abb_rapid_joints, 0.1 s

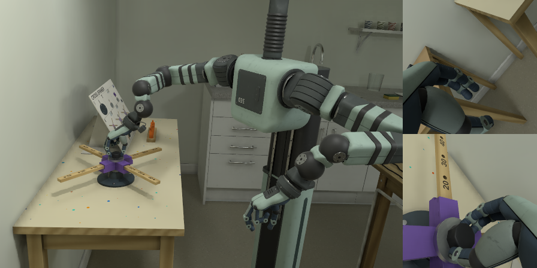R joints 64 63 106 114 70 48 -28, 480 -311 104, 1 1 -100, 92 -38 1, 25, tips 12 20 104, 19 58 105, 5 57 104, -9 36 47. L joints 121 117 49 139 54 14 -103, 302 319 117, -1 1 -100, -88 48 2, 34, tips 12 -16 104, 20 -63 106, 5 -63 105, -8 -34 56. Torso joints 795. Base. Camera 877 919 620, -50 -81 -31, -86 51 7
T_ROB_R: MoveAbsJ [63.6,63.2,105.7,114.0,69.7,48.3,-28.0], vmax, fine, tool0;
T_ROB_R: g_MoveTo 25.3;
T_ROB_R: Set_thumb [11.8,19.7,104.2];
T_ROB_R: Set_index [19.5,58.2,105.0];
T_ROB_R: Set_middle [4.5,57.0,104.2];
T_ROB_R: Set_ring [-8.7,35.9,46.9];
T_ROB_L: MoveAbsJ [120.7,117.0,48.8,138.8,54.0,14.3,-102.6], vmax, fine, tool0;
T_ROB_L: g_MoveTo 34.4;
T_ROB_L: Set_thumb [12.3,-15.8,104.2];
T_ROB_L: Set_index [20.2,-62.9,105.8];
T_ROB_L: Set_middle [4.8,-62.8,105.5];
T_ROB_L: Set_ring [-8.0,-33.8,55.6];
Set_torso [795.0];
Set_base [0.0,0.0,0.0];

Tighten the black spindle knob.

T_ROB_R: MoveAbsJ [64.1,62.8,105.8,113.6,70.3,48.0,-28.1], vmax, fine, tool0;
T_ROB_R: g_MoveTo 12.1;
T_ROB_R: Set_thumb [10.9,19.7,104.2];
T_ROB_R: Set_index [20.5,58.2,105.0];
T_ROB_R: Set_middle [5.5,57.1,104.2];
T_ROB_R: Set_ring [-8.7,34.9,46.9];
T_ROB_L: MoveAbsJ [120.7,117.0,48.7,138.7,54.0,14.2,-102.7], vmax, fine, tool0;
T_ROB_L: g_MoveTo 35.2;
T_ROB_L: Set_thumb [12.4,-15.6,104.2];
T_ROB_L: Set_ring [-8.1,-33.8,54.9];
